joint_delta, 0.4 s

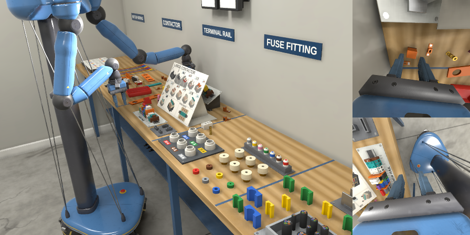R joints -45 -25 141 0 -112 -73, 221 -71 1001, 5 6 -100, -87 -48 -8, 39. L joints 23 33 63 0 -96 85, 583 431 949, 0 0 -100, -95 -31 0, 40. Torso joints 797. Base. Camera 679 -1817 1623, -8 92 -38, 100 5 -8

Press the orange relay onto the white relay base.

L500500475500526500500 B500500500
